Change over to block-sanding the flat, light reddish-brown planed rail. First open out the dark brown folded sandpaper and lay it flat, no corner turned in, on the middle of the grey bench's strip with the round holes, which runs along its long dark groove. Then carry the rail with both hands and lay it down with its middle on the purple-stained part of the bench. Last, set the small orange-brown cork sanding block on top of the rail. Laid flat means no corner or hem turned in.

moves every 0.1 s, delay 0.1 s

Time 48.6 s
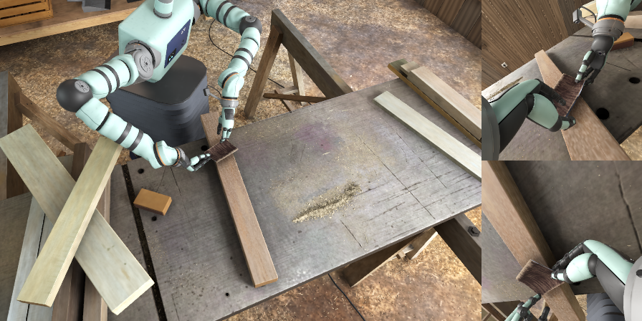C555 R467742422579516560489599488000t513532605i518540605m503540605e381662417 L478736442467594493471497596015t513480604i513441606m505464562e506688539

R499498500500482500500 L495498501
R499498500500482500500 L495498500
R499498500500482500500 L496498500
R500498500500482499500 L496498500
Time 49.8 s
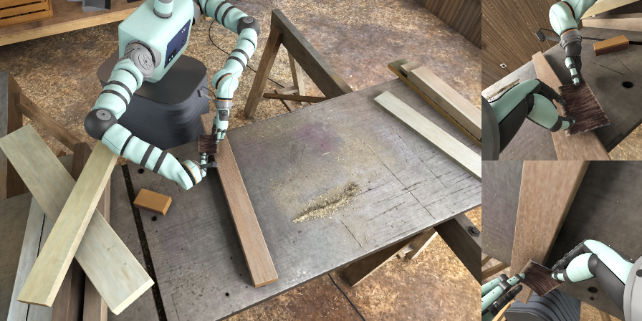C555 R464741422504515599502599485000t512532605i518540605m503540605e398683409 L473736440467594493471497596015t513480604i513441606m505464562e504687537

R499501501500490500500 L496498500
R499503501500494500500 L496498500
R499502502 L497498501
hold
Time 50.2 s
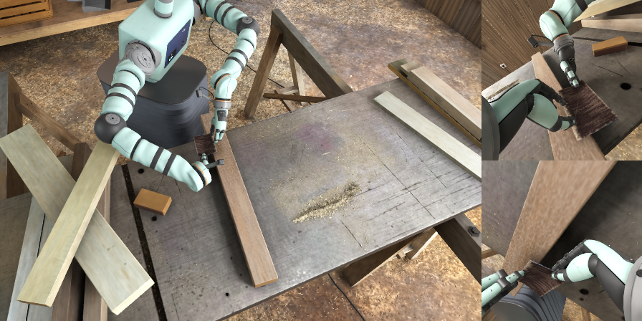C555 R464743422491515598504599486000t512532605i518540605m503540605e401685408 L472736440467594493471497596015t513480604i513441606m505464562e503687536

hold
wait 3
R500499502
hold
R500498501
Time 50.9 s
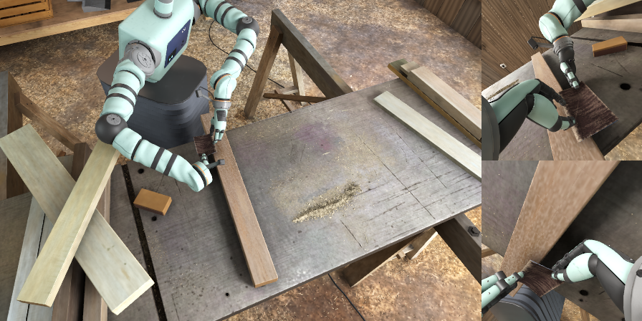C555 R464743423491515598504599485000t512532605i518540605m503540605e401686408 L472736440467594493471497596015t513480604i513441606m505464562e503687536

hold
hold
L499504502498500500500
L499509503
L500508503499500500500
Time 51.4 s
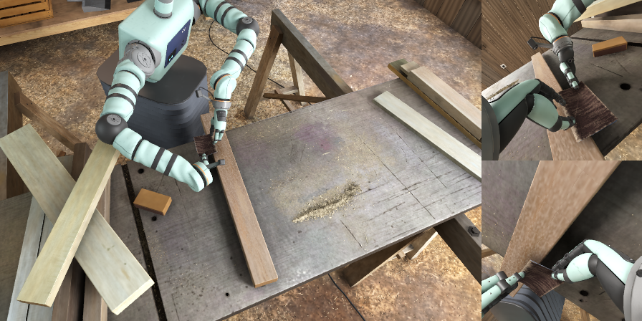C555 R464743422491515598504599485000t512532605i518540605m503540605e401686408 L472737440467594491471499596015t513480604i513441606m505464562e504689537

L500505502499500500500
L499504501
L499504501
hold
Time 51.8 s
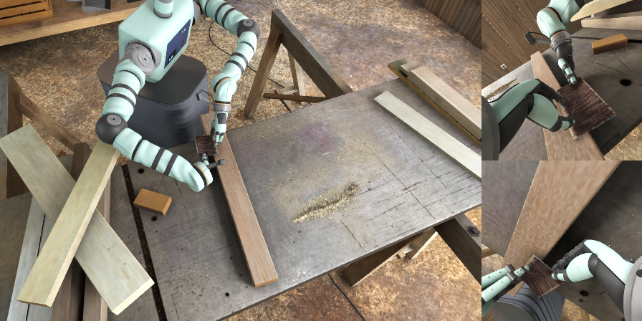C555 R464743422491515598504599485000t512532605i518540605m503540605e401686408 L472740440467594491471499596015t513480604i513441606m505464562e504690537

hold
hold
R500498502499500501500i499496498m500498499 Li500501499
R500497502499500502500t500497501i500508502m499510503
R500496500499501502500t500474502i501531504m499533504
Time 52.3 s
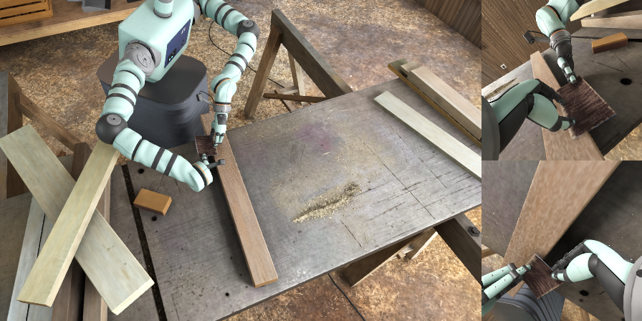C555 R464743423491515598503599485000t512532605i518541605m503540605e402685408 L472741440467594491471499596015t513480605i513441605m505464562e504691537

R500496498t501459498i501542501m500542501
R500495496498501500500t501463496i499541497m501538497 Lt500497499i500502500
R499496494498502500500m501527495 Lt500495499i500503500m500500498
R499498492498503499500m501523495 Lt500496499i500502500m500500497
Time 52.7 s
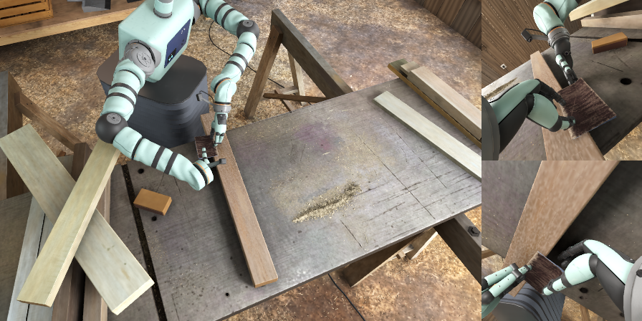C555 R465741422492518598501598482070t513495605i518581606m503574608e401684408 L472741441467594491471499596013t513479604i513442605m505464562e503691537

R499500492498503499500i500508498m501520495 L500500500i500502500
R498499495499504500500t500498500i500508498m501522494 Lt500498500m500500498
R496499497499505500500i500509497m501524493 Lm500500498
R494499497499506500500i500508497m500523493
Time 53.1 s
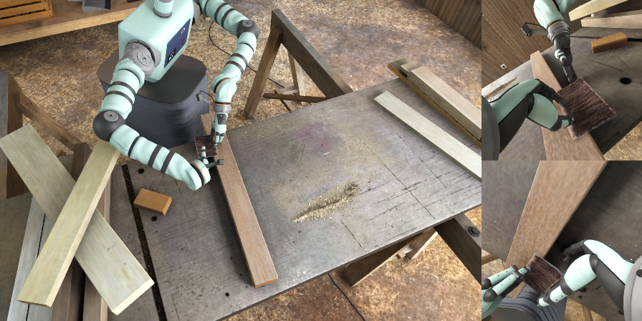C555 R465740419497519598501598481080t513490603i518585605m504580606e400683409 L472741441467594491471499596010t513476604i513444605m505464559e503691537

R493499497499507500500i500507497m499523493
R492499497499508500500i500506497m498522493 Lt500501500
R491499498499509501500m498521493 Lm500500501
R490499498500509501500i500501499 Lt500502501i500499501m500500502
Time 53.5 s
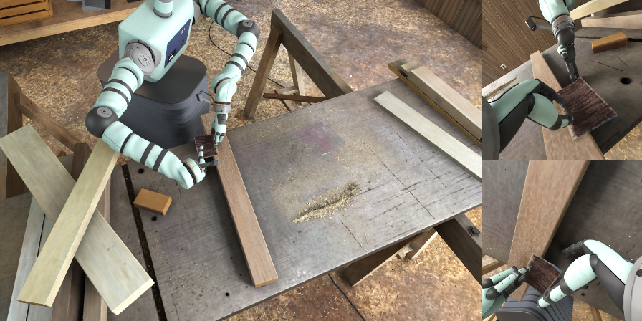C555 R463738418507520598499598480081t513489603i518590604m506588605e395680409 L472741441467594491471499596009t513475604i513444605m505464558e503691537

R490498499500509501500i500499500m497518494 Lm500500503
R491498500500510501500
R492498500500509500500i500501500m496513495 Lt499500500i499500500
R491498501500509500500m495509496 Lt499499500m500500501
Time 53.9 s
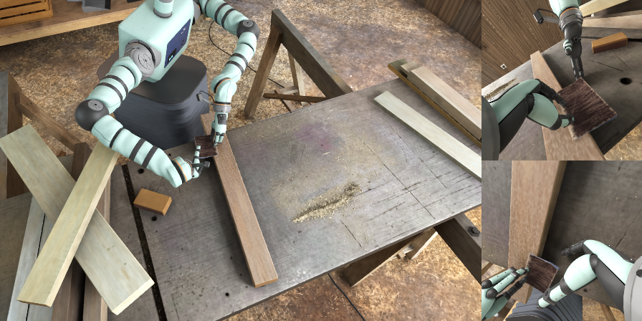C555 R460737418521521596496598480081t513489603i517587605m506596603e389674411 L472741440467594491471499596009t513476604i513445606m505464560e504691537

R491498503500509501500m495507497 Lt500499500
R491497504501509501500m495504499
R491497505501509500500m496501500
R493496506500509500500m498498501
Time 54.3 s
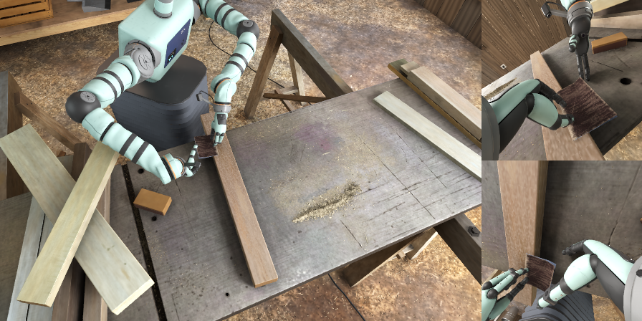C555 R457736418533521592493598480081t513489603i517589604m502601602e385668414 L472741440467594491471499596009t513476604i513445605m505464561e504691537

R494495507500508500500m500496502
R495495507500507500500m503491503
R497495506500506500500m503491502
R497495507500505500500
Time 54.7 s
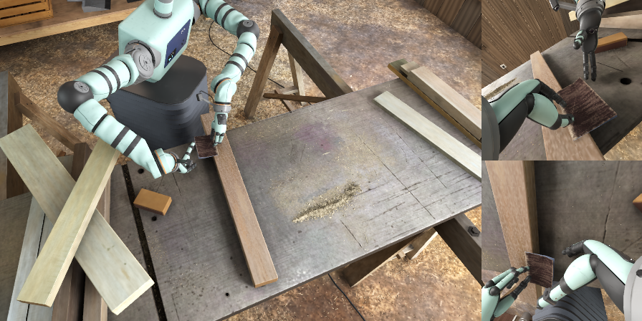C555 R455735421546521586490598482081t513489603i517589604m502595604e381661418 L472741440467594491471499596009t513476604i513445605m505464561e504691537

R497496508500505500500m501497501
R497496508500505500500
R498496508500504500500
R499496505
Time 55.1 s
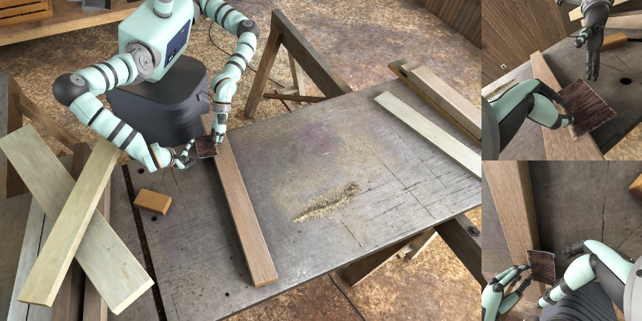C555 R454734423552521583489598482081t513489603i517589604m503590605e379658420 L472741440467594491471499596009t513476604i513445605m505464561e504691537

hold
hold
hold
R501493501
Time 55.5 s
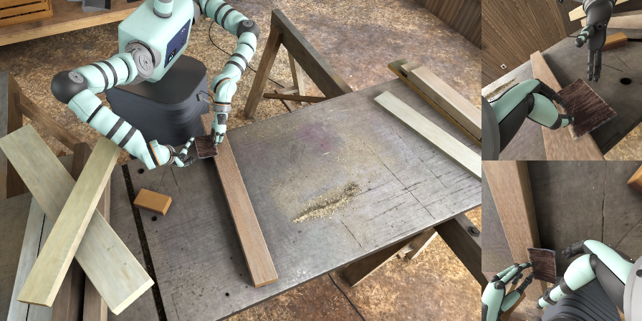C555 R454733424553521582489598482081t513489603i517589604m503590606e378657421 L472741440467594491471499596009t513476604i513445605m505464561e504691537

R503488502
R505488503
R505491503
R504495503
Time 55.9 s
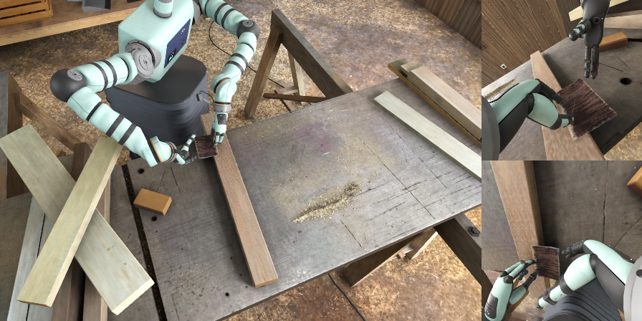C555 R456729425553521582489598482081t513489603i517589604m503590606e378656422 L472741440467594491471499596009t513476604i513445605m505464561e504691537

R503500503
R502502502
R501503502
R501504502
